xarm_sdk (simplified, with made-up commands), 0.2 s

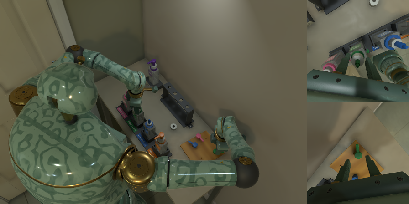R 445 -396 888, 1 0 -100, -85 -53 -1, 43. L 396 15 963, 1 0 -100, -89 -46 -1, 43. Base. Camera -161 -427 2025, 48 31 -82, 53 -85 -1
right.set_servo_cartesian([445.2, -396.2, 888.3, -179.3, -0.3, -58.0])
right.set_gripper_position(331)
left.set_servo_cartesian([396.2, 15.3, 962.8, -179.6, 0.0, -62.7])
left.set_gripper_position(334)
base.move(0.0, 0.0, 0.0)

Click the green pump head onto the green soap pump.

right.set_servo_cartesian([445.2, -396.3, 888.3, -179.3, -0.3, -58.0])
left.set_servo_cartesian([395.4, 14.7, 963.4, -180.1, -0.2, -35.2])
base.move(0.0, 0.1, 0.0)
